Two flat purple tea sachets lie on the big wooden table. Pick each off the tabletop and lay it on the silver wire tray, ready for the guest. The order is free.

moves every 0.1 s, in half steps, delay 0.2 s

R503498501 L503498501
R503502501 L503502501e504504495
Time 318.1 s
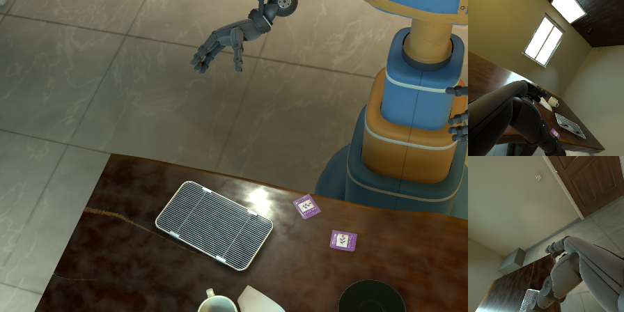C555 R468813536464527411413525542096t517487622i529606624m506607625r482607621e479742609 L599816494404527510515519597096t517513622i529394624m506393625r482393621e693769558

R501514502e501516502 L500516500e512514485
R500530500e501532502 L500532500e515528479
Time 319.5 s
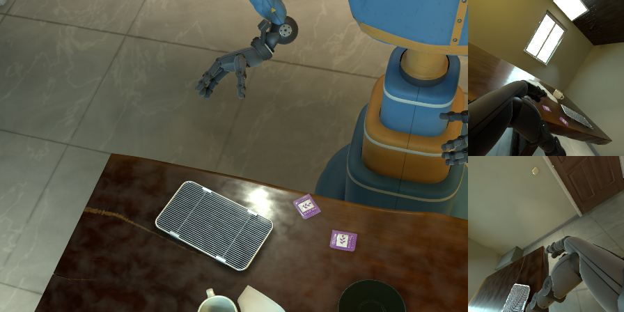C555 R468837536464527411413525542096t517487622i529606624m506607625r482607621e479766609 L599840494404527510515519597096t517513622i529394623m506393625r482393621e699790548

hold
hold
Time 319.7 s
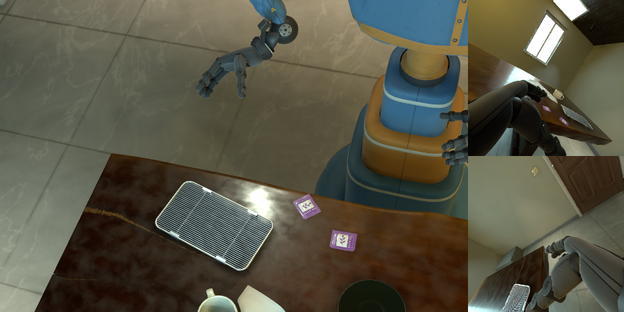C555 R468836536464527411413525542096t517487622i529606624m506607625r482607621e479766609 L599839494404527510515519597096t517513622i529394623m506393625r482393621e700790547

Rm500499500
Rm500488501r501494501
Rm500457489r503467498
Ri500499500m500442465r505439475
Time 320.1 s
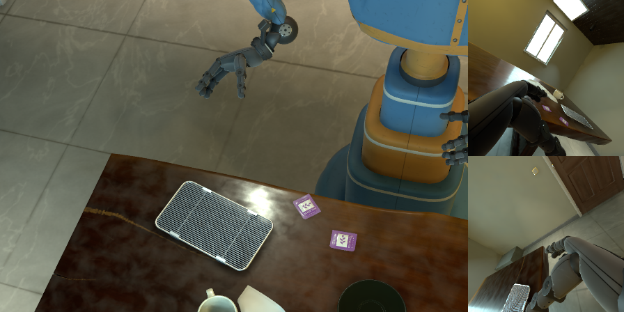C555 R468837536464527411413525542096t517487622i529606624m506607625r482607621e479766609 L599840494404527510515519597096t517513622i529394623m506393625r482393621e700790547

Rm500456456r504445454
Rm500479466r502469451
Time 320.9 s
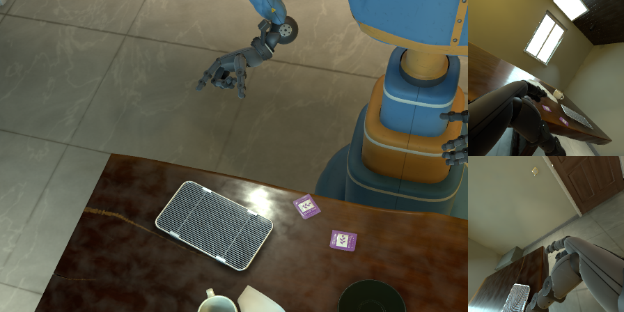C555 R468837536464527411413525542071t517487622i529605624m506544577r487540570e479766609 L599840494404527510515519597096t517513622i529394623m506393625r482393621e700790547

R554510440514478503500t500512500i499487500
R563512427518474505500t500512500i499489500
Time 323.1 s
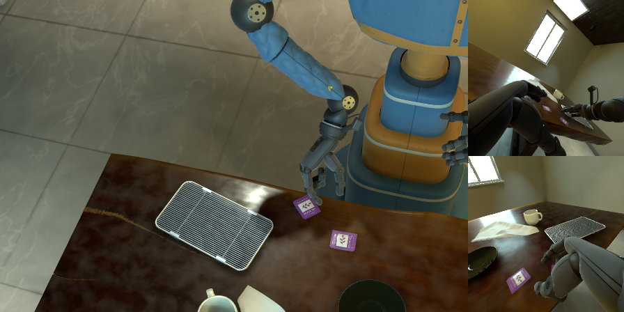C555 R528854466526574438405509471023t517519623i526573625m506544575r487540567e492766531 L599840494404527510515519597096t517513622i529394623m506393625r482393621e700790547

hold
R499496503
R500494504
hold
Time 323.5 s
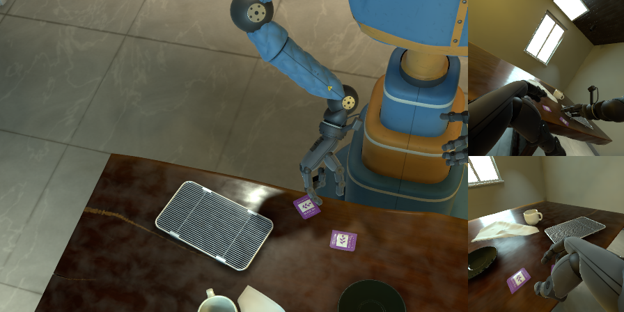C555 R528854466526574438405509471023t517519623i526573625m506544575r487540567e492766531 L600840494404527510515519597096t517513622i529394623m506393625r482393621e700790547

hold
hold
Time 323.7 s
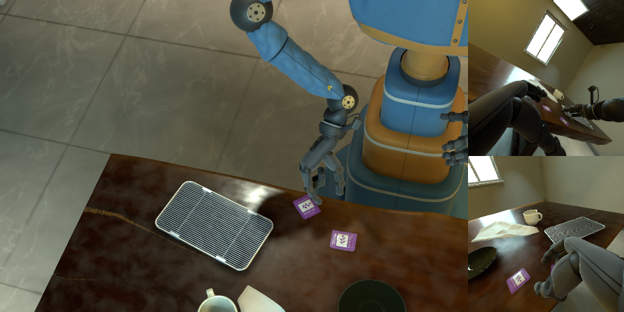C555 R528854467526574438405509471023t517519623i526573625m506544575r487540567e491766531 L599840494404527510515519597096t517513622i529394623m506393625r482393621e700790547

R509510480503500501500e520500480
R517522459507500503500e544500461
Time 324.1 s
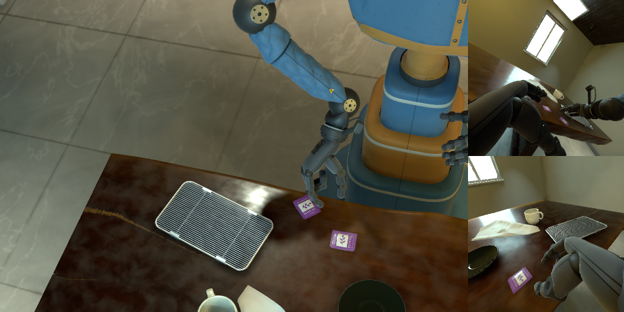C555 R529856463526575439405509471023t517519623i526573625m506544575r487540567e493766530 L599840494404527510515519597096t517513622i529394623m506393625r482393621e700790547

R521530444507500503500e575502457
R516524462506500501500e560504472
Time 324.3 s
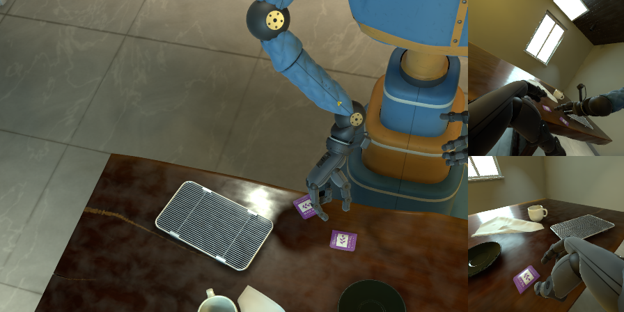C555 R532860456525577441405509471023t517519623i526573625m506544575r487540567e500766524 L599840494404527510515519597096t517513622i529394623m506393625r482393621e700790547

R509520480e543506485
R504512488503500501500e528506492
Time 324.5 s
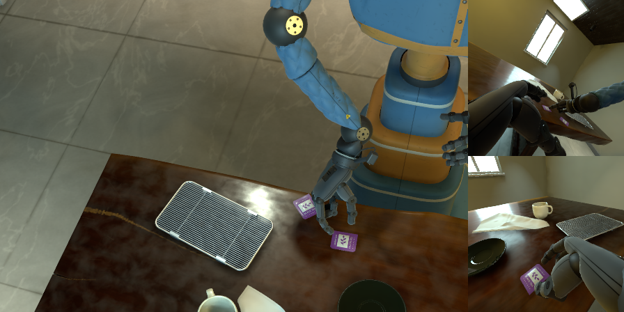C555 R534863450524579443405509471023t517519623i526573625m506544575r487540567e509767519 L600840494404527510515519597096t517513622i529394623m506393625r482393621e700790547

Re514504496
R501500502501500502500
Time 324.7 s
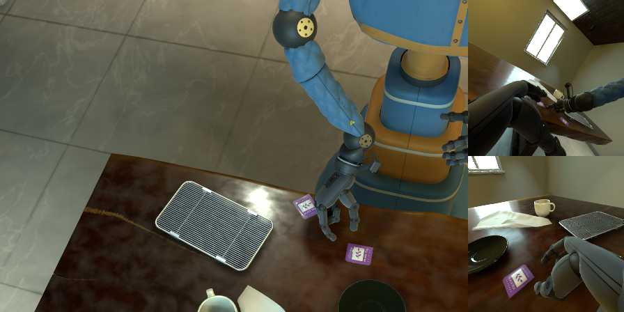C555 R535866448524579444405509471023t517519623i526573625m506544575r487540567e514767517 L600840494404527510515519597096t517513622i529394623m506393625r482393621e700790547

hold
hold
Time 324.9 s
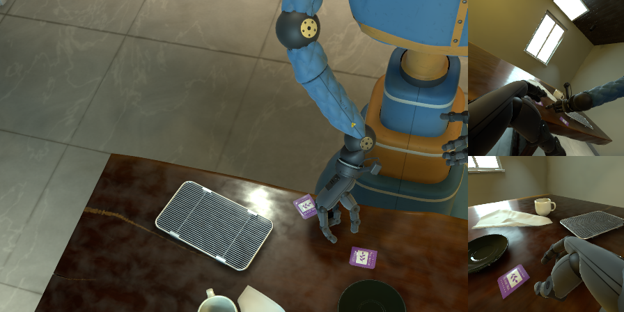C555 R535866448524580445405509471023t517519623i526573625m506544575r487540567e515767517 L600840494404527510515519597096t517513622i529394623m506393625r482393621e700790547

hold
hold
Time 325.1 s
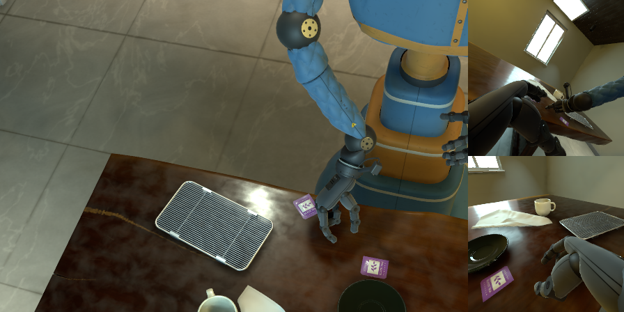C555 R535866448524580445405508472023t517519623i526573625m506544575r487540567e516768517 L600840494404527510515519597096t517513622i529394623m506393625r482393621e700790547

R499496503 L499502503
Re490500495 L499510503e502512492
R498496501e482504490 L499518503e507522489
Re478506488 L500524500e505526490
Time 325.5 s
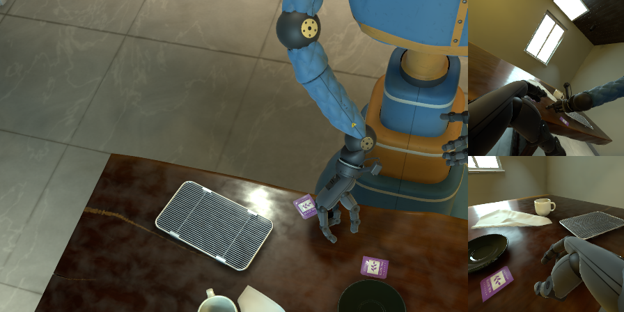C555 R535866448524580445405509472023t517519623i526573625m506544575r487540567e515767517 L600840494404527510515519597096t517513622i529394623m506393625r482393621e700790547

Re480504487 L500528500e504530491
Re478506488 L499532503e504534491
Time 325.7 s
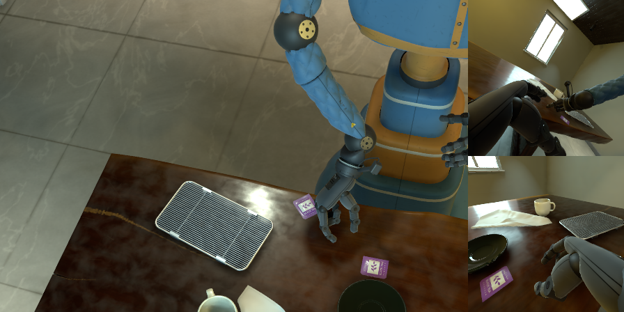C555 R535866448523580445404509472023t517519623i526573625m506544575r487540567e514768516 L600843494404527510515519597096t517513622i529394623m506393625r482393621e700793546

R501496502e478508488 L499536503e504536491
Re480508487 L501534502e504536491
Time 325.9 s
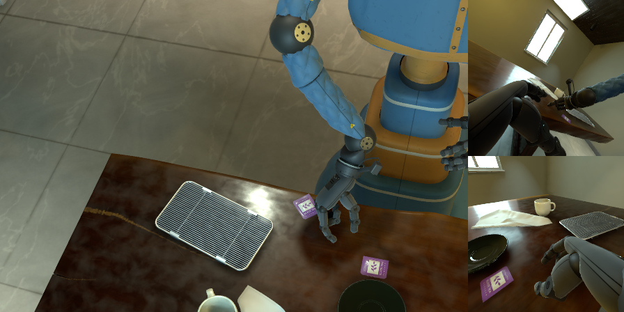C555 R535866448523580445404508472023t517519623i526573625m506544575r487540567e511769514 L599846494404527510515519597096t517513622i529394623m506393625r482393621e701796545

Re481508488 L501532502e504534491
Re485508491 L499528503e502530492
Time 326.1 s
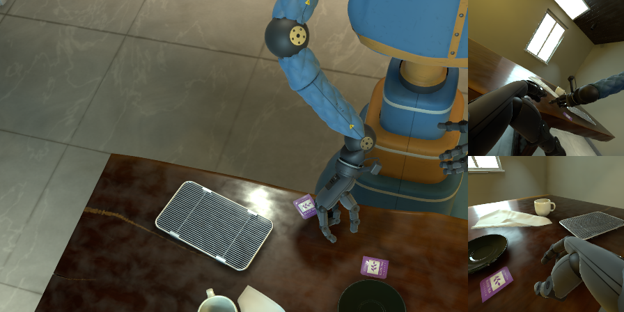C555 R535866448523580445404508472023t517519623i526573625m506544575r487540567e509770513 L599850494404527510515519597096t517513622i529394623m506393625r482393621e701800544

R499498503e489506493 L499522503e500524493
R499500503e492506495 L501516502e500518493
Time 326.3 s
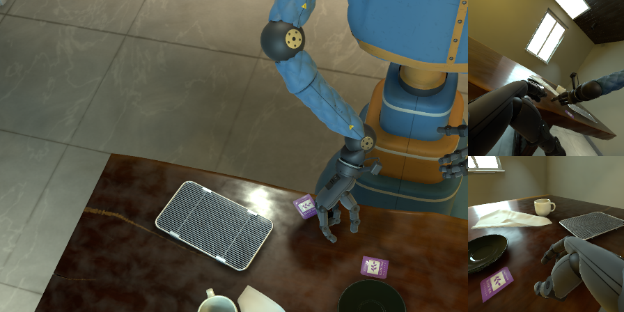C555 R535866448523580445404508472023t517519623i526573625m506544575r487540567e507770512 L600854494404527510515519597096t517513622i529394623m506393625r482393621e702804543

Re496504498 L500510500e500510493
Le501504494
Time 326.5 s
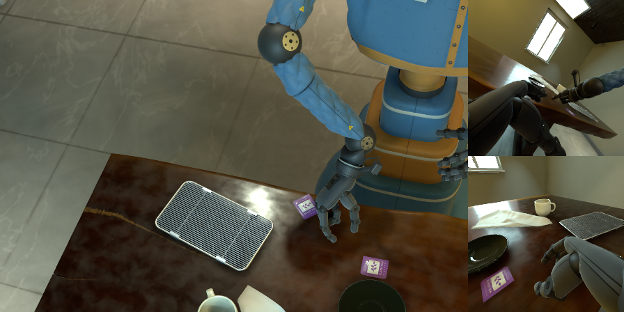C555 R535866448523580445404508472023t517519623i526573625m506544575r487540567e505771511 L600857494404527510515519597096t517513622i529394623m506393625r482393621e702806543

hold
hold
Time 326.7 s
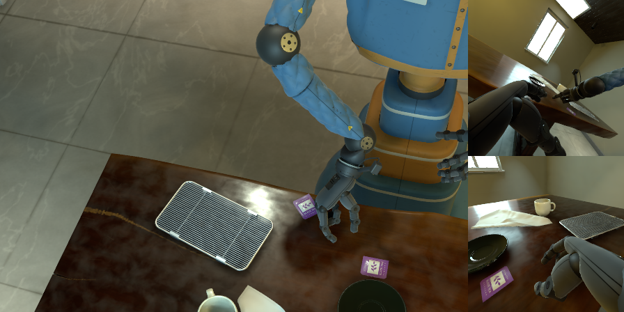C555 R535866448524580445405509472023t517519623i526573625m506544575r487540567e504772511 L600858494404527510515519597096t517513622i529394623m506393625r482393621e702808542

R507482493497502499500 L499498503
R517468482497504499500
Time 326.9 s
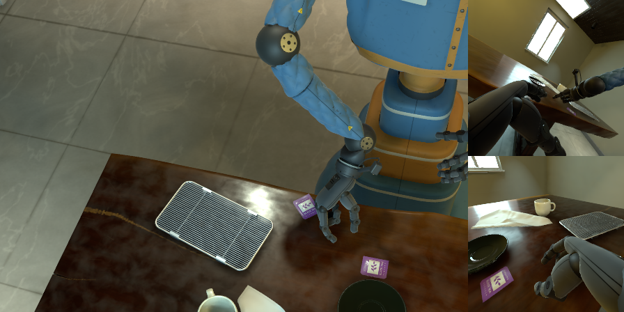C555 R535866448523580445404508472023t517519623i526573625m506544575r487540567e504772511 L600859494404527510515519597096t517513622i529394623m506393625r482393621e702808542

R532470468497506499500e536486478
R544482453496508498500e558494473
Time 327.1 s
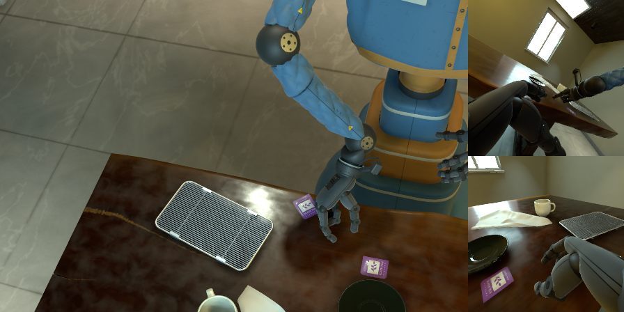C555 R535865447523580444404508472023t517519623i526573625m506544575r487540567e505771510 L599859494404527510515519597096t517513622i529394623m506393625r482393621e702808542

R550498447496508498500e574508475
R547514451496508498500e581520482
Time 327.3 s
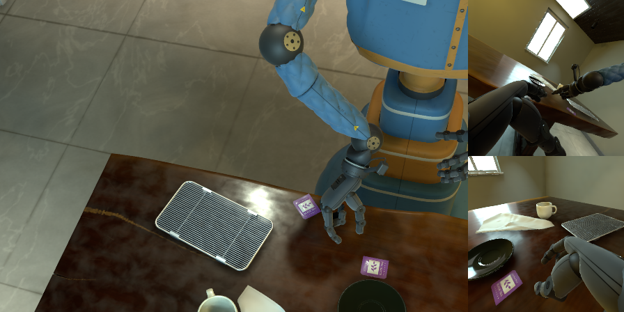C555 R539861444522579443404508474023t517519623i526573625m506544575r487540567e508769508 L599859494404527510515519597096t517513622i529394623m506393625r482393621e702808542

R536518463497508499500e572524490
R524518475497506499500e556522498
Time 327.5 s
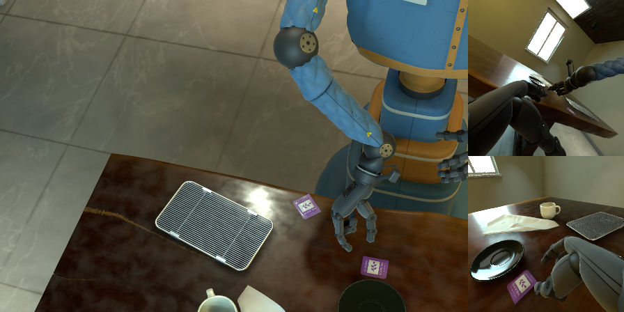C555 R544861437521578441403509477023t517519623i526573625m506544575r487540567e516770505 L599859494404527510515519597096t517513622i529394623m506393625r482393621e702808542

R513516487e537518503
R506510494e524514504
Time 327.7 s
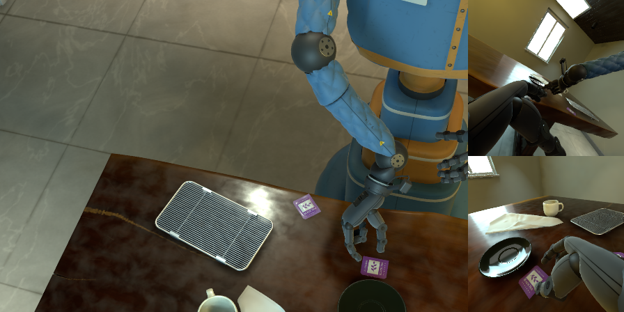C555 R548864432520577440402509480023t517519623i526573625m506544575r487540567e524772504 L600859494404527510515519597096t517513622i529394623m506393625r482393621e702808542

R502504499e511508502
Re504504500
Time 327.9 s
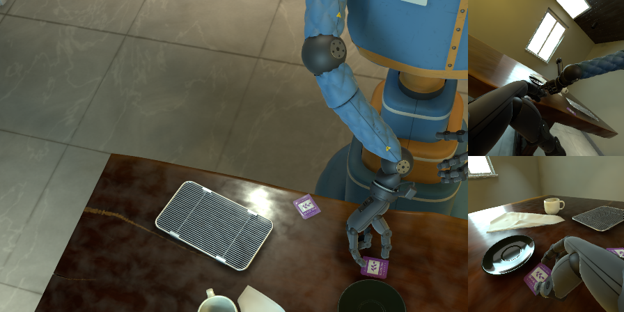C555 R550866431519577439402509481023t517519623i526573625m506544575r487540567e528774504 L600859494404527510515519597096t517513622i529394623m506393625r482393621e702808542

R499496503498502501500
R499496503
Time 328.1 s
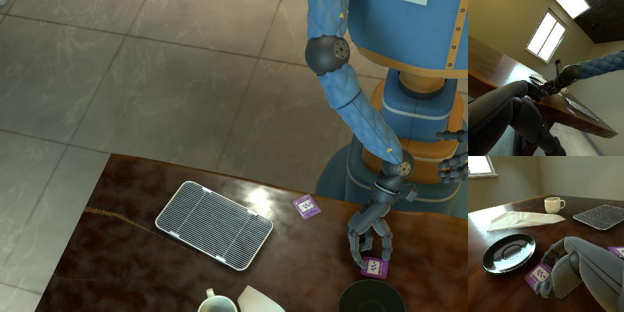C555 R551867430519577439402509481023t517519623i526573625m506544575r487540567e530775504 L600859494404527510515519597096t517513622i529394623m506393625r482393621e702807542

hold
hold
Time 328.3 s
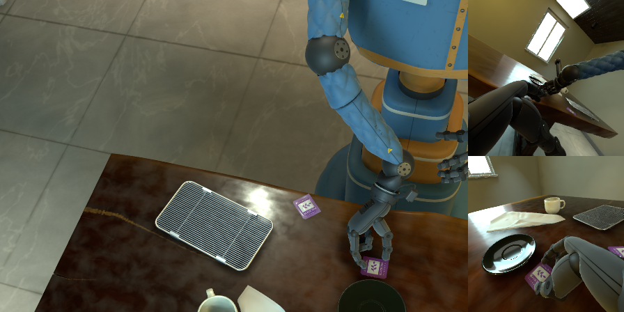C555 R551867430519577438402509482023t517519623i526573625m506544575r487540567e530775504 L600859494404527510515519597096t517513622i529394623m506393625r482393621e702808542

L499498503
R497498502
hold
R497498502
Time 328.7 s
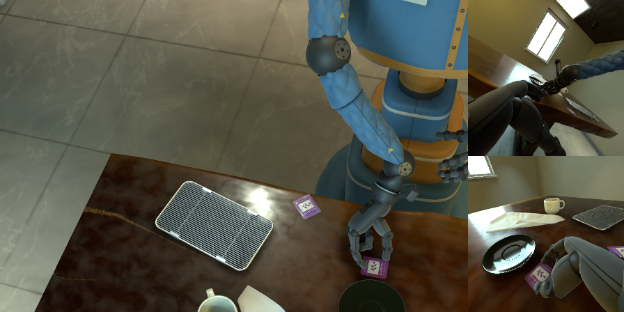C555 R551867430518576438402509482023t517519623i526573625m506544575r487540567e530775504 L600859494404527510515519597096t517513622i529394623m506393625r482393621e702808542

hold
hold
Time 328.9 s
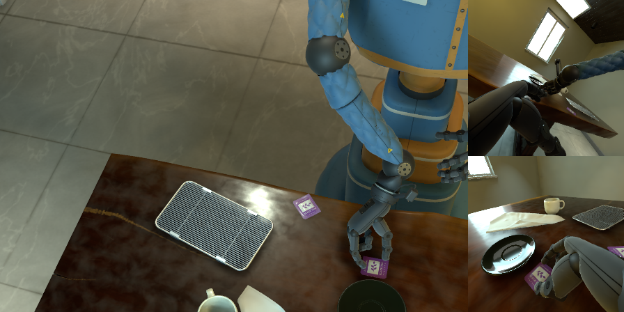C555 R550867430518576438402509482023t517519623i526573625m506544575r487540567e530775504 L600859494404527510515519597096t517513622i529394623m506393625r482393621e702808542

hold
R499500503
R499502498
R500504496
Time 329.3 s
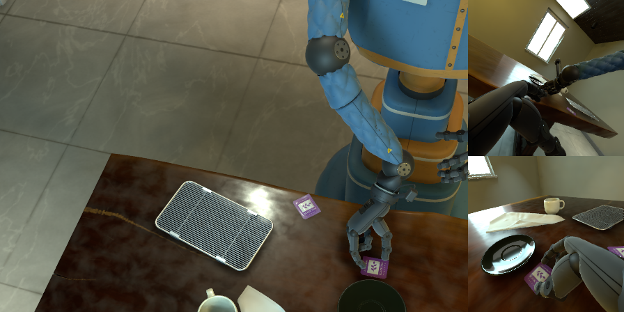C555 R550867430518576438402509482023t517519623i526573625m506544575r487540567e530775504 L600859494404527510515519597096t517513622i529394623m506393625r482393621e702808542

R501506497e514502500
R501506497e516502499
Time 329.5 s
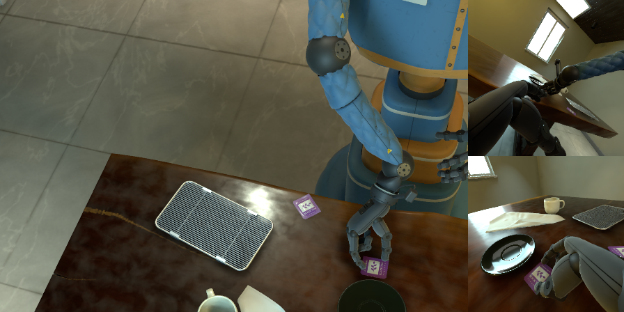C555 R550867430518576438402509482023t517519623i526573625m506544575r487540567e530776505 L600859494404527510515519597096t517513622i529394623m506393625r482393621e702808542

R501504494e515504502
R498506497e515506502
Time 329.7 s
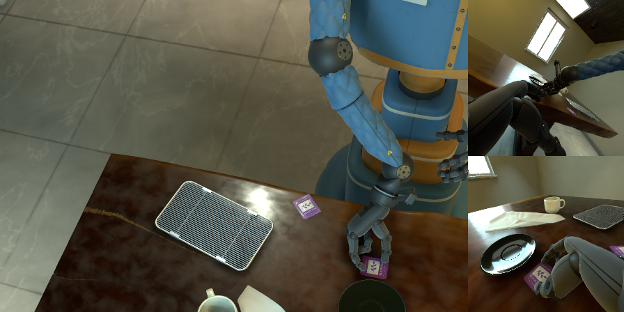C555 R550868429518577438402509482023t517519623i526573625m506544575r487540567e532776505 L600859494404527510515519597096t517513622i529394623m506393625r482393621e702808542

R499498503e498500501
Rt499501500
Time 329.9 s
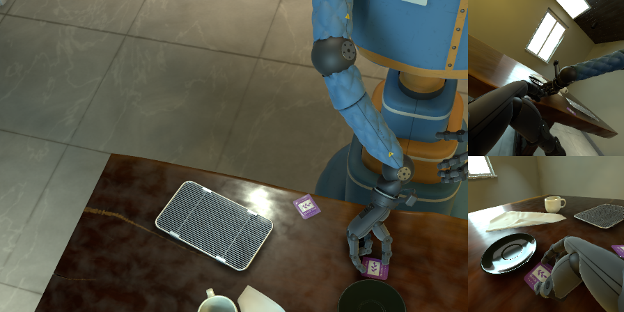C555 R550869428518576438402509482024t517519623i526573625m506544575r487540567e533777505 L600859494404527510515519597096t517513622i529394623m506393625r482393621e702808542

R499498503
hold
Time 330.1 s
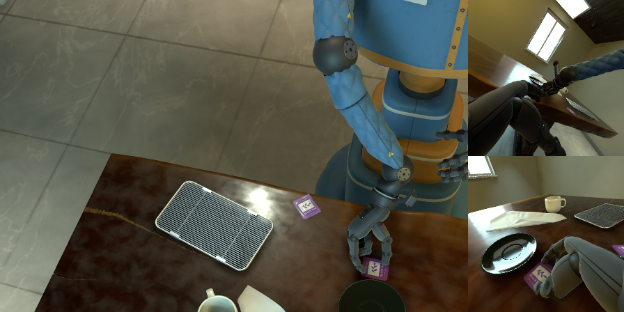C555 R550869429519576438402509482023t518519623i526573625m506544575r487540567e533776505 L600859494404527510515519597096t517513622i529394623m506393625r482393621e702808542

hold
hold
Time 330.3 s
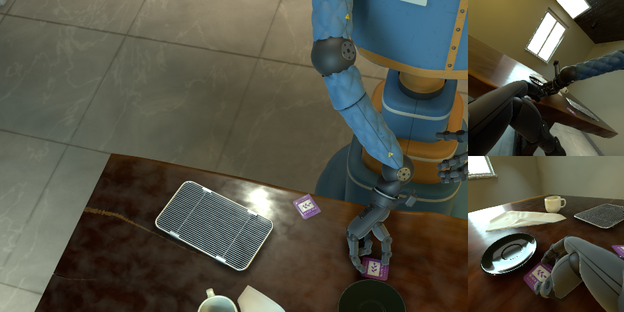C555 R550869428519576438402509482023t517519623i526573625m506544575r487540567e533777505 L600859494404527510515519597096t517513622i529394623m506393625r482393621e702808542

Rt499500500
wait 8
Rt499503500i500497500
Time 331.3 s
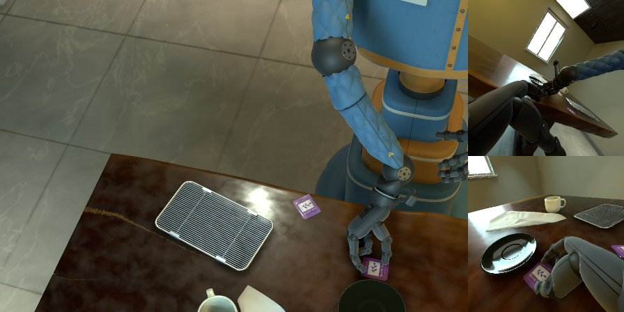C555 R550869429518576438402509482023t517520623i526573625m506544575r487540567e533777505 L600859494404527510515519597096t517513622i529394623m506393625r482393621e702808542

R499500503501500497500t500505500i500496500
Ri500496500
R497500502501500497500t500505500i500495500
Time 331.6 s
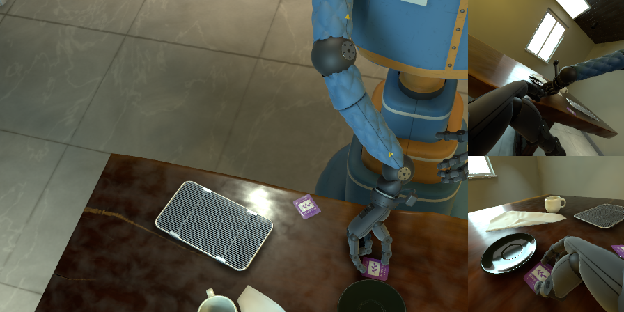C555 R550869429519576438402509482021t517520624i526572625m506544575r487540567e533777505 L600859494404527510515519597096t517513622i529394623m506393625r482393621e702808542

R497500502501500494500t499505500i499495500
Rt499505500i500495500
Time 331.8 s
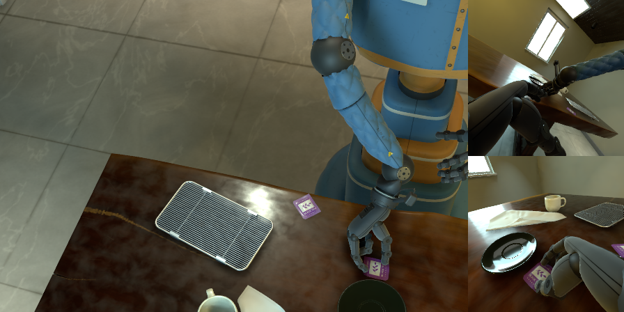C555 R551869429520576439402511482018t518522624i526569625m506544575r487540567e533776505 L600859494404527510515519597096t517513622i529394623m506393625r482393621e702808542

R498500501501500497500t499505500i499495500
R499500503501500494500t499505500i499494500
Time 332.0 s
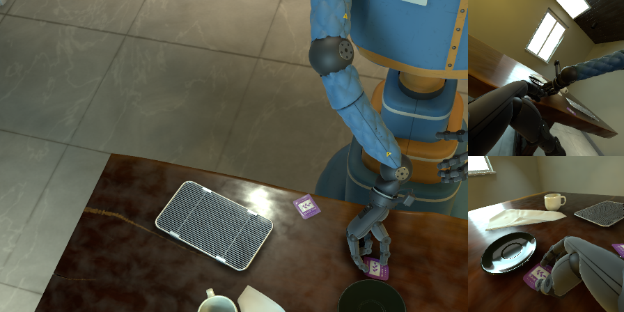C555 R550869429521576439402513482014t517525624i525567625m506544575r487540567e532776504 L600859494404527510515519597096t517513622i529394623m506393625r482393621e702808542

R499500503503500493500t499506500i499494500
R499502503503500493500t500506500i500493500
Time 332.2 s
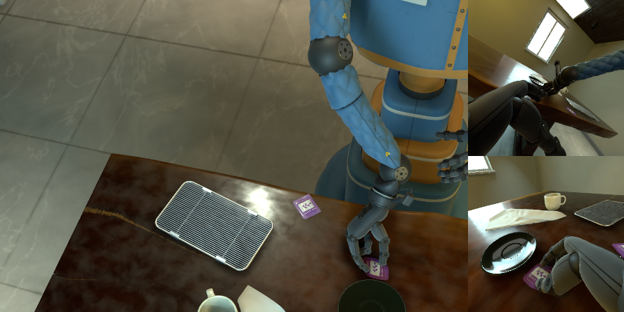C555 R550869429522576439403514482012t517526624i525565625m506544575r487540567e531776504 L600859494404527510515519597096t517513622i529394623m506393625r482393621e702808542

R499502503502500492500t500506499i499494499
R499500503503498493500i500497499
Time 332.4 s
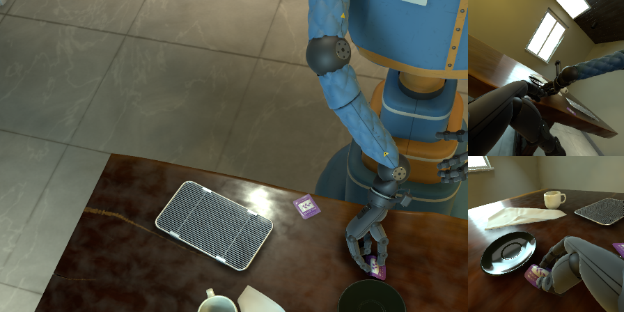C555 R550869428524576440403516482007t517530624i525562626m506544575r487540567e530775504 L600859494404527510515519597096t517513622i529394623m506393625r482393621e702808542

R502500503502498496500t500505499i499493498m500500499r500500499
Rt500508498i499491497m500500497r500500497
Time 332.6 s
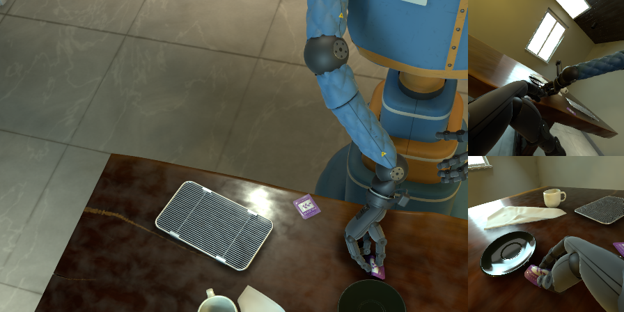C555 R550869428526576440403519482002t517533624i525559625m506544575r487540567e529775504 L600859494404527510515519597096t517513622i529394623m506393625r482393621e702808542

Rt501510497i499490496
Ri499493497m500500497r500500497
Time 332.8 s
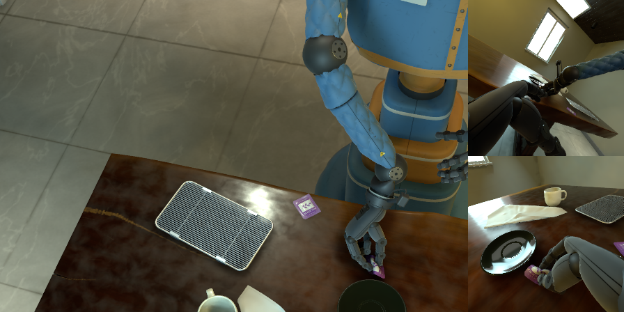C555 R550869429527576441404520481000t517535623i524556624m506544575r487540566e528775504 L600859494404527510515519597096t517513622i529394623m506393625r482393621e702808542

Rm500500497r500500497
Rm500500497r500500497
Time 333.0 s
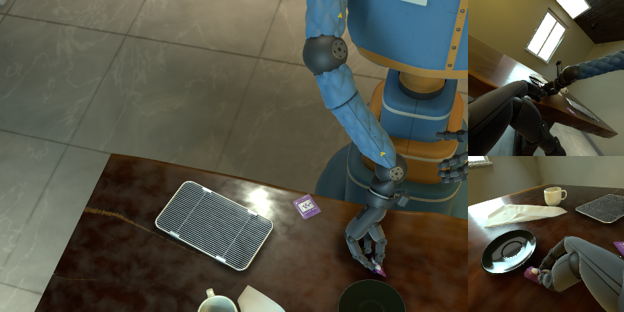C555 R550869429527576441404520481000t517537623i524553623m506544572r487540564e528775504 L600859494404527510515519597096t517513622i529394623m506393625r482393621e702808542

R498492504m500500497r500500497
R492474505497502499500t500506498i499495498m500500497r500500497e476486499
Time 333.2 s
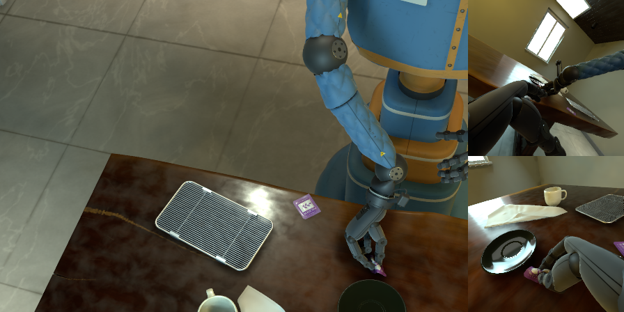C555 R550869429527576441404520481000t517537623i524553623m506544570r487540562e528775504 L600859494404527510515519597096t517513622i529394623m506393625r482393621e702808542

R485450507492502498500t500504499i500497499m500500497e456474497
R479424508483502499500t500501500i500499500m500500497r500501499e441458497
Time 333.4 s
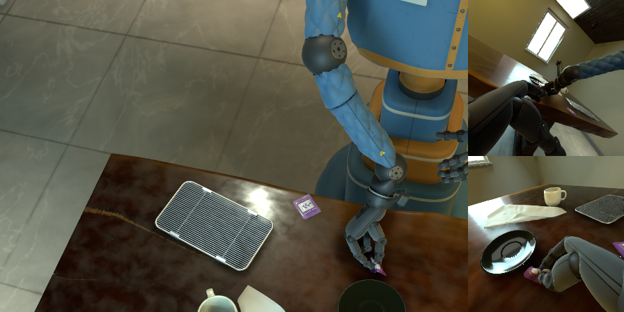C555 R550868429527576441404520482000t517537623i524553623m506544569r487540560e528774504 L600859494404527510515519597096t517513622i529394623m506393625r482393621e702808542

R479418511480500498500m500500499e438460499
R487448506487500499500t500502500m500500501r500501501e462480503
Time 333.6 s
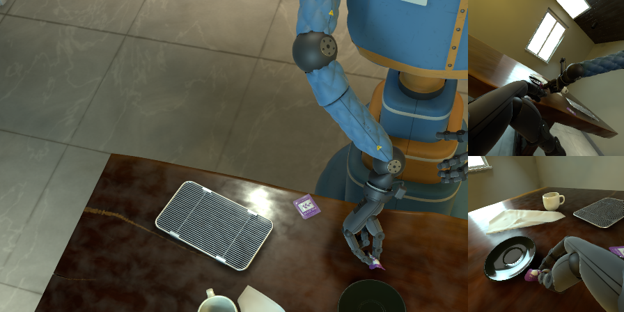C555 R548861430527573437404520482000t517537623i524553623m506544567r487540559e523771504 L600859494404527510515519597096t517513622i529394623m506393625r482393621e702808542

Rt500503499i500498499
R501496502t500502500i500498500
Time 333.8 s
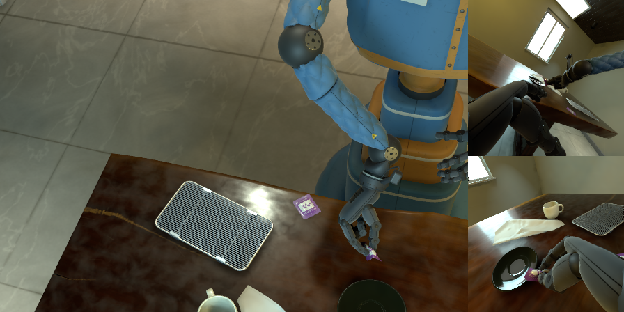C555 R546853430527569432404519481000t517537623i524553624m506544566r487541559e516766504 L599859494404527510515519597096t517513622i529394623m506393625r482393621e702808542

R499498503m500500501r500500501
hold
